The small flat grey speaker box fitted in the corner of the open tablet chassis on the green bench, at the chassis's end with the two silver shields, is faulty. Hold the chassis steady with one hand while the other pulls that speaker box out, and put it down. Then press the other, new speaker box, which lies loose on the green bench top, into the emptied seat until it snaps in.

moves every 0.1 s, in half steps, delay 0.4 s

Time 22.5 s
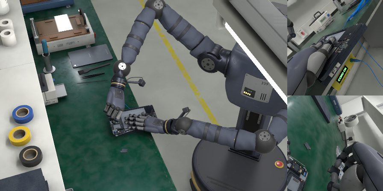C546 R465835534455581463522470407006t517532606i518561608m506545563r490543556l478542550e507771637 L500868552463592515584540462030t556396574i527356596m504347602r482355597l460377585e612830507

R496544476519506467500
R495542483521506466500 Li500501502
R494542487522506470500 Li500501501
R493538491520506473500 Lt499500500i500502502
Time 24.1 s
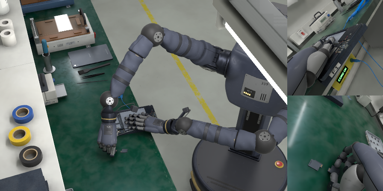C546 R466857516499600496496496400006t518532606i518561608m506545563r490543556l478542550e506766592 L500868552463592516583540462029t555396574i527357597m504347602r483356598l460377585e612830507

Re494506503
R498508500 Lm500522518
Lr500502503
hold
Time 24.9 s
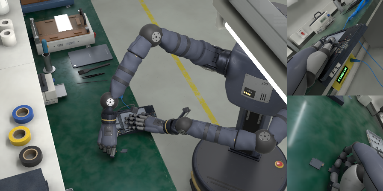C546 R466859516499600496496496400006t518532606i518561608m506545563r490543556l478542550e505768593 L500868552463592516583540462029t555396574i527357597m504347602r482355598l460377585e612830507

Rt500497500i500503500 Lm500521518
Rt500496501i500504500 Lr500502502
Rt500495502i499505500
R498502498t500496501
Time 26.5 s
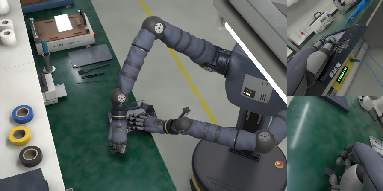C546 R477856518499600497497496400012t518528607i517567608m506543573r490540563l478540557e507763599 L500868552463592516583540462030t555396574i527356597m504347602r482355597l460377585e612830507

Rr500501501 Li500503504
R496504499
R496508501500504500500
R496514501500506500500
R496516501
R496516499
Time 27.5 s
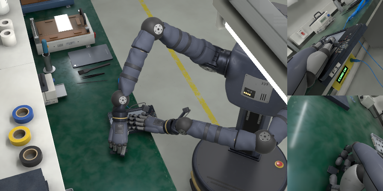C546 R477859518499600497494497400012t518528606i517567608m506543574r490540566l479539560e506764599 L500868552463592516583540462030t555396574i527356597m504347602r482355597l460377585e612830507

hold
Ri500495500 Lr501504504
Ri500495500 Lr501505505
R496506501i500495500 Lr500504504
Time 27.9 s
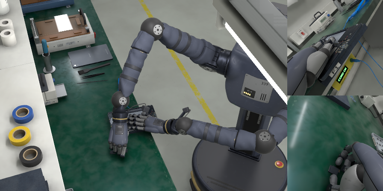C546 R477859518499600496494496400012t517528606i517567608m506543574r490540566l479539560e506765599 L500868552463592516583540462030t555396574i527356597m504347602r482355597l460377585e612830507

Rt500497500i500499500 Lr500501500
Rt501500499i501497498m500500498r500500499l500500499 Lr500501501
Rt501503498m500500497r500500497l500500497 Lr500501501
Rt501505499i501495498m500500497l501500497
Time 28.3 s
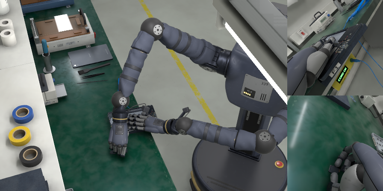C546 R477859518499600496494496400005t517532606i518561608m506543574r490540566l479539560e506765599 L500868552463592516583540462029t555396574i527357597m504347602r483356598l460377585e612830507

Rt500504499m500500497r500500497
Rm500500497r500500497l501501498
Rm500500497l500500498
Rm500500497r500500497l500500498
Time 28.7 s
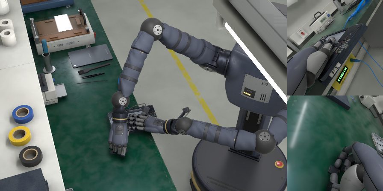C546 R477859518499600496494496400005t518532606i518561607m506543572r490540564l479539558e506765599 L500868552463592516583540462030t555396574i527356597m504347602r483355597l460377585e612830507

Rm500500497r500500497l500500498
hold
R496502499m500500497r500501498l500501498
R496496499
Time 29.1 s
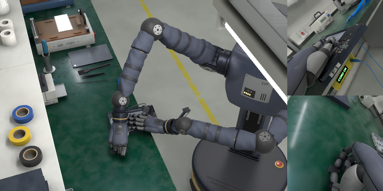C546 R477859518499600496494496400005t518532606i518561608m507543568r490540561l479540555e506765599 L500868552463592516583540462030t555396574i527356597m504347602r483355597l460377585e612830507

R498492498
R498488498m500501498r499501499l500501499
R498486498
R498486498
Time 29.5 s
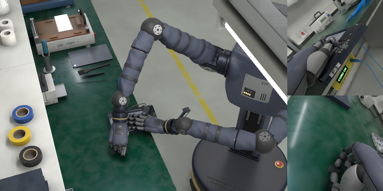C546 R476859518499600497494497400005t518532606i518561608m507544565r490541558l479540553e506764599 L500868552463592516583540462030t555396574i527356597m504347602r483355597l460377585e612830507

Rm500501500r500501499
R496500501
Lr499502502
hold
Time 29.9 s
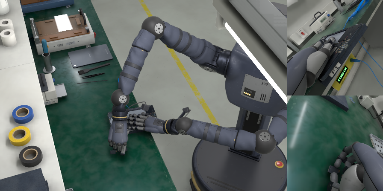C546 R477856518499600496494496400005t518532607i518561608m507544563r490542557l478542552e508762599 L500868552463592516583540462030t555396574i527356597m504347602r483355597l460377585e612830507

R498502498498502500500
R498496500494506503500
R498490502488512504500
R499486504481520507500
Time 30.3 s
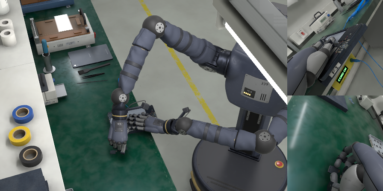C546 R476855518499600497494496400006t518532607i518561608m507545563r490542556l478542551e508762599 L500868552463592516583540462030t555396574i527356597m504347602r482355597l460377585e612830507

R499484506475524510500 Lm500521518r500501502
R499482508476526512500
R499482508475526510500
R498484510475528510500 Lr500501501
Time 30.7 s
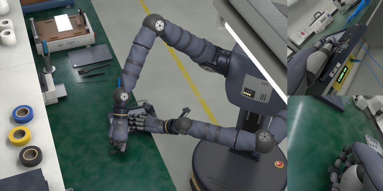C546 R476853518496599490488490401006t518532607i518561608m507545563r490542556l478542551e508761605 L500868552463592516583540462030t555396574i527356597m504347602r482355597l460377585e612830507

R496486513477528508500
R496486513477528508500
R496488515477530508500e488532538
R495488517479530505500e488530530
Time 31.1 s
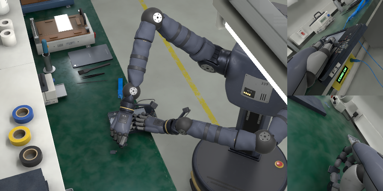C546 R476848519484595473470470409006t518532607i518561608m507545563r490542556l478542551e506765619 L500868552463592516583540462030t555396574i527356597m504347602r482355598l460377585e612830507

R493488517479530505500e488532524
R493490519480532503500 Li501504503
R493492521480532503500
R492492524482534501500
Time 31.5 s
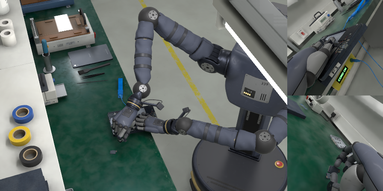C546 R475844523470587461452451427006t518532607i518561608m507545563r490542556l478542551e503772628 L500868552463592516583540462030t555396574i527356597m504347602r482355597l460377585e612830507

R492494526484534499500 Li500502503r500501501
R492496526484534499500e491514491 Li500501502
R490496526486534498500e492510487 Li500502503
R488496526487536494500e494508485 Li500504504r500502501
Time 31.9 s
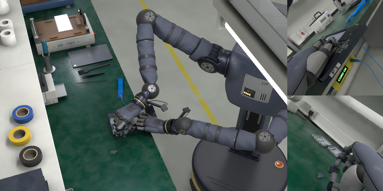C546 R474841527460581457440441446006t518532607i518561608m507545563r490542556l478542551e500778631 L500868552463592516583540462029t555396574i527357596m504347602r482355597l460377585e612830507

R488498528487536492500e494506485 Lm500521518
R488500530489534492500e496502484
R488500530491534491500 Li500503504r500503503
R488500528490536489500 Lr500502502
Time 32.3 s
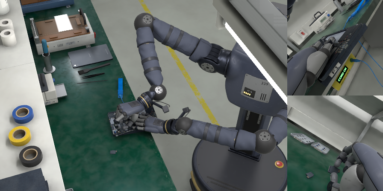C546 R473839533450576459428437471006t518532607i518561608m507545563r490542556l478542551e499781630 L500868552463592516583540462030t555396574i527356596m504346602r482355597l460377585e612830507

R488502528492536487500 Li500504505
R486502528494534485500
R486502528494534485500
R486504528494536485500
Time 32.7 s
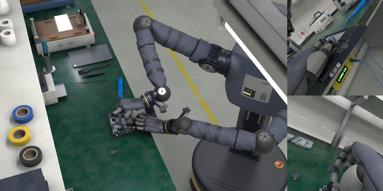C546 R471838540445576466420441497006t518532607i518561608m507545563r490542556l478542551e498782627 L500868552463592516583540462030t555396574i527357597m504347602r482356597l460377585e612830507

R488506526495534483500 Lr500501502
R488508524495532481500
R486508525495532481500
R486508525497534480500 Li500504504
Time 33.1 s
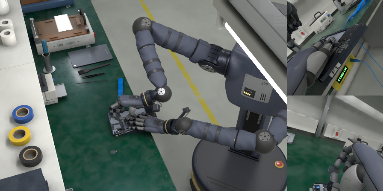C546 R468838547446580476416450522006t518532607i518561608m507545563r490542556l478542551e497782624 L500868552463592516583540462029t555396574i527357597m504347602r482356597l460377585e612830507

R488510524499534480500
R487510522499532480500
R487512520497532480500
R487514518497532480500
